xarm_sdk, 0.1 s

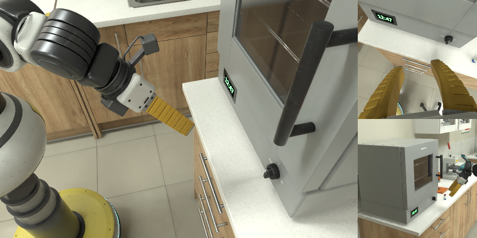R 234 -489 1054, 46 -33 -82, -32 -93 19, 61. Camera -73 -712 1465, 56 39 -73, 53 -84 -4
arm.set_servo_cartesian([234.1, -489.2, 1054.1, 167.2, -32.2, -12.2])
arm.set_gripper_position(466)

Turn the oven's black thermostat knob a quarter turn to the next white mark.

arm.set_servo_cartesian([242.2, -539.2, 1035.1, 161.5, -37.5, -14.0])
arm.set_gripper_position(463)
